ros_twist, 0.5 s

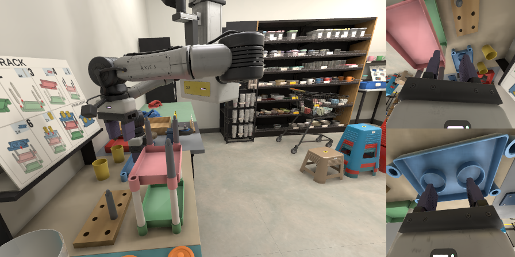R 447 5 906, 0 0 -100, -60 -80 0, 63. L 567 215 1103, 0 0 -100, 48 -88 0, 42. Base. Camera 711 714 1280, -60 -73 -33, -76 65 -4

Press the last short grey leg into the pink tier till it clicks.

right_twist: {linear: {x: 0.000, y: 0.000, z: 0.000}, angular: {x: 0.00, y: 0.00, z: 0.00}}
right_gripper: {position: 0.063}
left_twist: {linear: {x: 0.122, y: 0.050, z: -0.172}, angular: {x: -0.01, y: 0.02, z: -0.02}}
left_gripper: {position: 0.042}
cmd_vel: {linear: {x: 0.000, y: 0.000}, angular: {z: 0.000}}
